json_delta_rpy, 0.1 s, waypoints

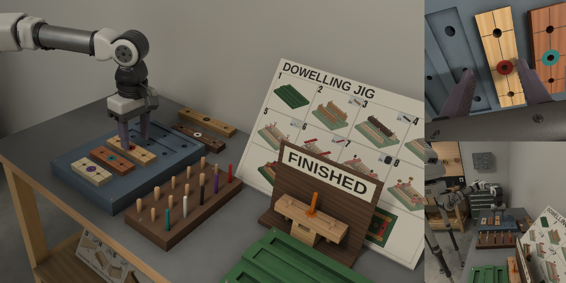R 653 -99 45, -1 0 -100, -99 12 1, 52. Base. Camera 43 -670 571, 73 43 -54, 53 -84 5

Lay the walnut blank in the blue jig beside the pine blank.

{"arm": {"position": {"x": 40.9, "y": -15.3, "z": 0.9}, "rotation": {"roll": 0.1, "pitch": 0.2, "yaw": 0.0}}, "base": {"forward": -0.3, "left": 0.0, "turn_left": 0.0}}
